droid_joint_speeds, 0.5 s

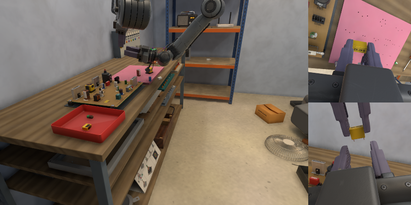R joints -22 -7 1 68 -43 46 -52, 361 -53 942, 89 40 23, 33 -90 29, 39. L joints 4 9 -44 107 -22 -81 91, 379 -32 985, 33 -19 -93, 33 -89 30, 25. Torso joints 626. Base. Camera -276 832 1127, 43 -80 -43, -89 -46 -3

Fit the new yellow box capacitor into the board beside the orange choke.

[-0.38, -0.11, 0.36, 0.64, 0.05, -0.75, 0.98, 0.59, -0.14, -0.02, 0.17, 0.10, -0.11, -0.06, -0.11, 1.00, 0.000, 0.000, 0.000, 0.000]
